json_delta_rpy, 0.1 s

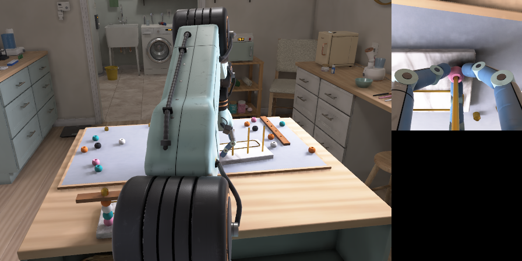R 417 -496 42, 1 0 -100, 85 53 0, 18, tips 0 -18 146, 14 8 147, -14 8 147. Base. Camera -260 193 516, 69 -61 -38, -67 -74 -1

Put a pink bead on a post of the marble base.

{"arm": {"grip": 0.15, "thumb": {"thumb_x": 0.0, "thumb_y": -2.1, "thumb_z": 0.5}, "index": {"index_x": 2.6, "index_y": 1.6, "index_z": 0.6}, "middle": {"middle_x": -2.7, "middle_y": 1.6, "middle_z": 0.6}}}
